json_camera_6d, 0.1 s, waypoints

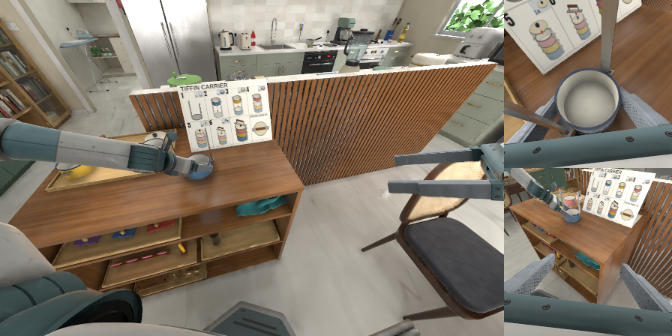R 326 8 374, -69 6 72, 64 -41 65, 128. L -229 -11 709, 26 6 96, 93 25 -26, 109. Base. Camera 517, 0 -72 -69
{"right": {"position": [0.326, 0.008, 0.374], "rotation": [-0.330, -0.912, -0.243, 0.644, -0.406, 0.649], "gripper": 0.128}, "left": {"position": [-0.229, -0.011, 0.709], "rotation": [0.257, -0.966, -0.011, 0.931, 0.251, -0.264], "gripper": 0.109}, "base": [0.000, 0.000, 0.000]}

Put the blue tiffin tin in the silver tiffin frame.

{"right": {"position": [0.327, 0.008, 0.374], "rotation": [-0.330, -0.912, -0.244, 0.644, -0.406, 0.648], "gripper": 0.128}, "left": {"position": [-0.229, -0.010, 0.710], "rotation": [0.247, -0.969, -0.007, 0.935, 0.240, -0.260], "gripper": 0.128}, "base": [0.000, 0.000, -0.001]}
